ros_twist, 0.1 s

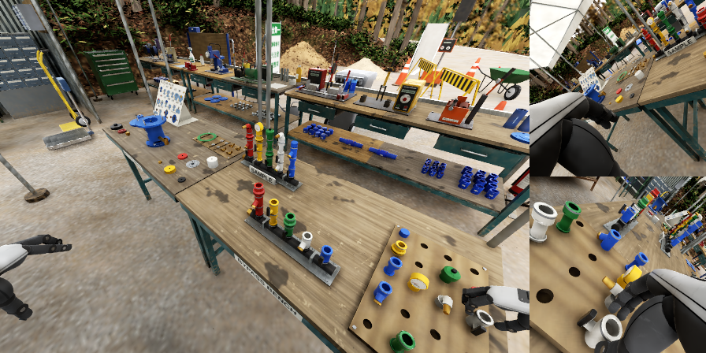R 225 -574 52, 0 0 -100, 77 64 0, 39, tips 15 20 124, 24 73 126, 7 74 125. L 373 389 229, 26 -2 -97, -96 10 -26, 96, tips 15 12 123, 21 -106 124, 4 -106 125. Base. Head -8 38. Camera 134 -12 620, 78 -11 -61, -14 -99 0

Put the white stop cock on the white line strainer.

right_twist: {linear: {x: -0.001, y: 0.000, z: -0.013}, angular: {x: 0.00, y: 0.00, z: 0.00}}
right_gripper: {position: 0.029}
right_thumb: {thumb_x: 0.000, thumb_y: 0.000, thumb_z: 0.000}
right_index: {index_x: 0.000, index_y: -0.014, index_z: 0.000}
right_middle: {middle_x: 0.000, middle_y: -0.010, middle_z: 0.000}
left_twist: {linear: {x: 0.000, y: 0.000, z: 0.000}, angular: {x: 0.00, y: 0.00, z: 0.00}}
left_gripper: {position: 0.096}
left_thumb: {thumb_x: 0.000, thumb_y: 0.000, thumb_z: 0.000}
left_index: {index_x: 0.000, index_y: 0.000, index_z: 0.000}
left_middle: {middle_x: 0.000, middle_y: 0.000, middle_z: 0.000}
cmd_vel: {linear: {x: 0.000, y: 0.000}, angular: {z: 0.00}}
head: {pan: 0.00, tilt: 0.00}
